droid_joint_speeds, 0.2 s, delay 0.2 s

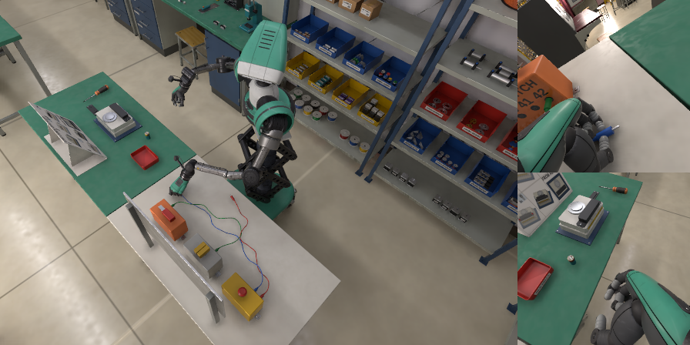R joints 32 58 -23 124 53 -95 111, 462 -236 225, 15 55 -82, 48 -77 -42, 15, tips 17 26 106, 17 68 108, 7 43 74, -10 40 66, -21 39 59. L joints 30 26 -39 84 6 -70 71, 564 197 -5, 5 -14 -99, -84 -53 3, 0, tips 17 -35 105, 19 -57 107, 7 -44 64, -10 -41 58, -21 -41 52. Torso joints 317. Base. Camera 467 1247 1566, -20 -55 -81, -96 28 5

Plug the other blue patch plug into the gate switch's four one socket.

[-0.01, 0.01, 0.00, 0.01, 0.00, 0.00, 0.00, 0.85, 0.000, 0.000, 0.000, 0.000, 0.000, 0.000, 0.000, 0.000, 0.000, 0.000, 0.000, 0.000, 0.000, 0.000, 0.000, -0.16, 0.07, 0.25, 0.43, -0.08, -0.32, 0.40, 0.99, 0.000, 0.000, 0.000, 0.000, 0.000, 0.000, 0.000, 0.000, 0.000, 0.000, 0.000, 0.000, 0.000, 0.000, 0.000, 0.000, 0.000, 0.000, 0.00]
